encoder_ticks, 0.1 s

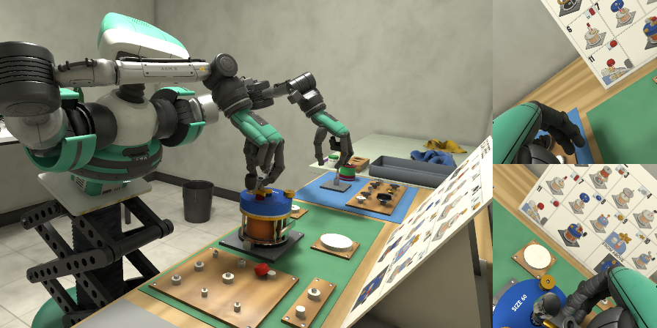R joints 144 38 -101 104 87 -74 63, 590 -60 149, -6 3 -100, 99 11 -6, 13, tips 17 32 125, 25 59 126, 7 61 126, -10 43 56, -22 42 51. L joints 139 58 -101 103 77 -74 53, 637 235 131, 0 0 -100, -100 -9 0, 29, tips 15 -24 124, 24 -69 125, 6 -69 125, -10 -40 66, -22 -40 59. Torso joints 69. Base. Camera 923 -683 356, -49 83 -25, 85 52 5
3690,2476,899,3233,3043,1207,2760,13,17,32,125,25,59,126,7,61,126,-10,43,56,-22,42,51,3633,2703,900,3225,2928,1201,2646,29,15,-24,124,24,-69,125,6,-69,125,-10,-40,66,-22,-40,59,69,0,0,2048

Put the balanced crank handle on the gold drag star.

3689,2478,898,3238,3040,1207,2763,0,19,50,119,21,43,119,7,53,123,-10,43,56,-21,42,51,3633,2703,900,3226,2928,1200,2647,29,15,-24,125,24,-69,125,6,-69,126,-10,-40,66,-21,-39,58,69,0,0,2048
